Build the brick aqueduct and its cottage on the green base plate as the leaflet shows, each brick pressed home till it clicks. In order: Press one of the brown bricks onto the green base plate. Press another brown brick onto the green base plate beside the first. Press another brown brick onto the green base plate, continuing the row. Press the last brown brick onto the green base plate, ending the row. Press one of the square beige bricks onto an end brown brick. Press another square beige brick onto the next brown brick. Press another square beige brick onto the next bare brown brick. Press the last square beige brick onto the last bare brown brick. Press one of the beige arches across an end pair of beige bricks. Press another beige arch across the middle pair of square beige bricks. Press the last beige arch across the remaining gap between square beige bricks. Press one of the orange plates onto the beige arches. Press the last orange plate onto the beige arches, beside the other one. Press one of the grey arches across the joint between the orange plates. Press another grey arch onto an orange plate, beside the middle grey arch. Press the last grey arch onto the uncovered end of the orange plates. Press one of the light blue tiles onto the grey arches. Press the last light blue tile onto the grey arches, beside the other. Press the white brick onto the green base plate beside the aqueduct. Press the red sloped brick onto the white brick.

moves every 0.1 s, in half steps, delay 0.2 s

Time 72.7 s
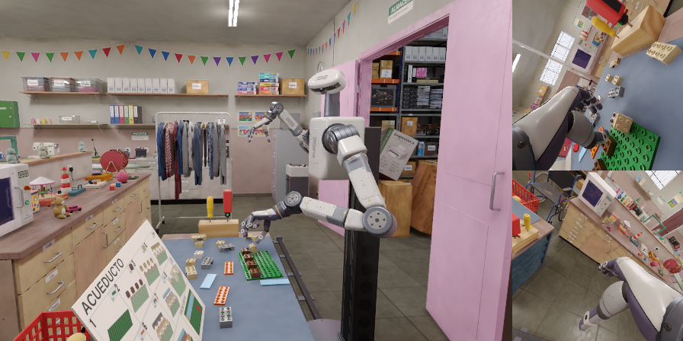C508 R506521719500600500400500493096t515488623i521606624m504606625r487607622l472604602e586528745 L497611549455586475585532457042t515482624i524425625m506425626r490460566l479461560e605581500

L507498505479530510500
L507500505477530509500
L507502505477528509500
L505502506479528510500
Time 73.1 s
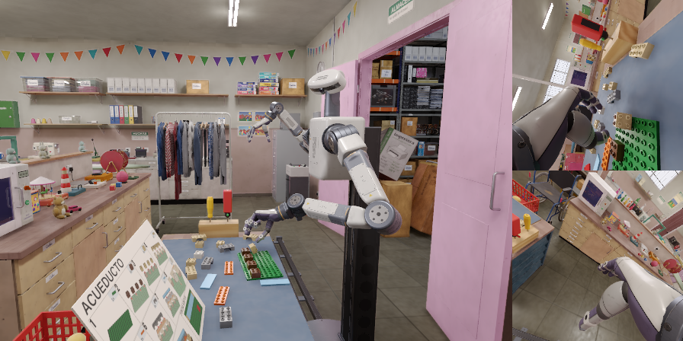C508 R506521719500600500400500493096t515488623i521606624m504606625r487607622l472604602e586528745 L499610550443578473570528435042t515482624i524425625m506425626r490460566l479461560e603574492

L508504506479530510500
L507506505477530509500
L506508502477530509500
L504508501480528508500
